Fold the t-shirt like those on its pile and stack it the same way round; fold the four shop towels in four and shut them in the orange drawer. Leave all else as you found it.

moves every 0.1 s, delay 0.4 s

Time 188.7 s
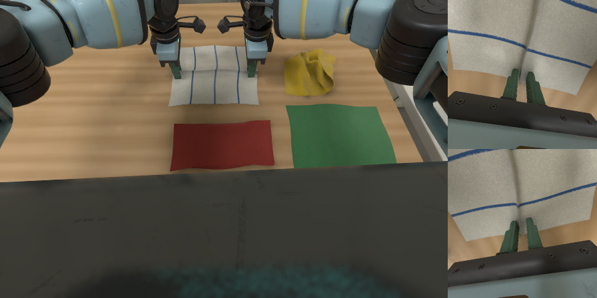C566 R520622366500600500497500600016e565546308 L465623364500600500503500400016e427549300 E497566

R500504500500500500497 L500504500500500500497
hold
R500504501500500500503 L500504500500500500503
hold
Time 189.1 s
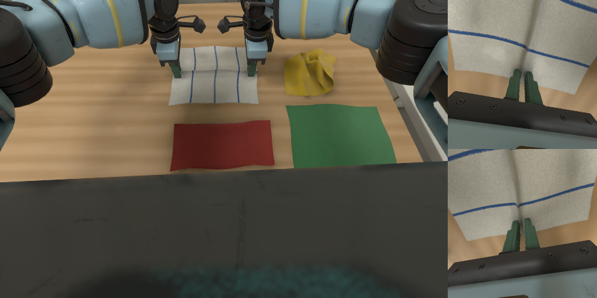C566 R520622366500600500497500600010e566546308 L465623364500600500503500400010e427549300 E497566

R500504500500500500495 L500505500500500500495
hold
L500504500
hold
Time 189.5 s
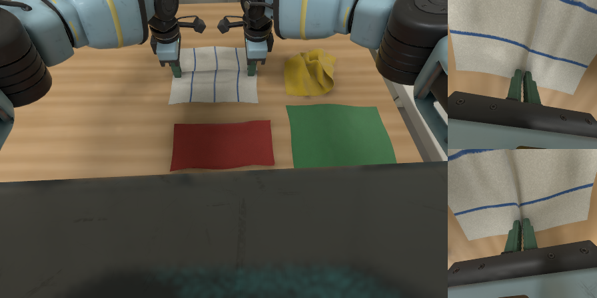C566 R520622366500600500497500600006e566546308 L465623364500600500503500400006e427549300 E497566

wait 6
R501499501 L499500499
R501493501 L499494499499501501500
R500485500 L500485500
R500478500 L500477501
R500476500 L500475500
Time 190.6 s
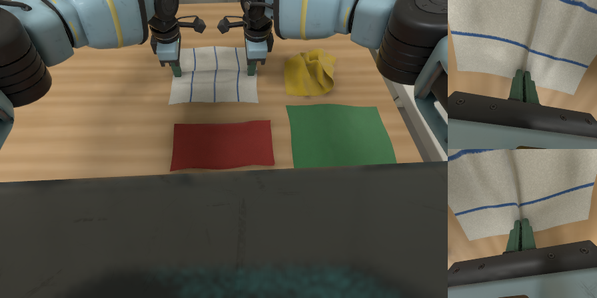C566 R520622365500600500497500600002e566546308 L465623364500600501503501400002e427549300 E497566

R500476500 L500477500
R500477501 L500477501
R500477502 L500477501
R500477502 L500476501
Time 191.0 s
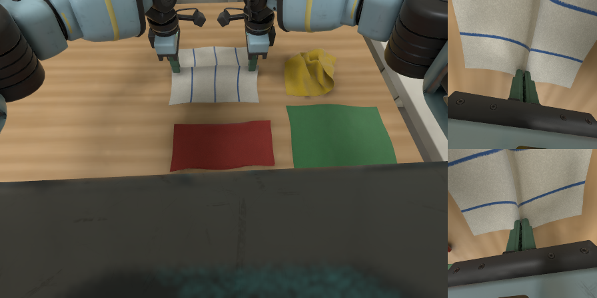C566 R520616365500600500497500600002e567542307 L465617364499600500502500400002e426545300 E497566

R500477502 L500477502e501487500
R500477504500499500500 L499477503499499500500e504486500
R500477506 L499478504499498500500
R499478508500498499500 L500478505500498500500
